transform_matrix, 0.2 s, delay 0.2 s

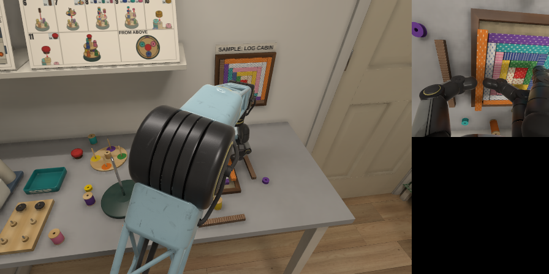R 746 -90 41, -2 5 -100, -37 93 6, 10, tips 0 -18 158, 30 114 166, 0 15 160, -30 113 166. Camera 92 -165 679, 75 19 -63, 25 -97 1
matrix: -0.929 -0.371 -0.024 0.746 -0.371 0.927 0.054 -0.090 0.002 0.059 -0.998 0.041; gripper: 0.010; thumb: 0.000 -0.018 0.158; index: 0.030 0.114 0.166; middle: 0.000 0.015 0.160; ring: -0.030 0.113 0.166

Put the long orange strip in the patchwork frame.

matrix: -0.925 -0.379 -0.024 0.744 -0.379 0.924 0.054 -0.088 0.002 0.059 -0.998 0.031; gripper: 0.006; thumb: 0.000 -0.017 0.157; index: 0.030 0.114 0.165; middle: 0.000 0.012 0.159; ring: -0.030 0.115 0.165
